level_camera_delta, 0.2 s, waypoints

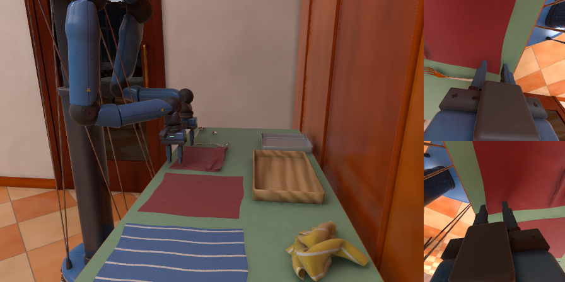R -154 438 1182, 1 100 0, 99 -1 -13, 34. L -123 438 1423, 1 100 0, -99 1 13, 34. Base. Camera 468, 0 29 96, 100 1 0

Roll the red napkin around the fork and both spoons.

R499508500500500501500 L501508500500500501500 B500500500
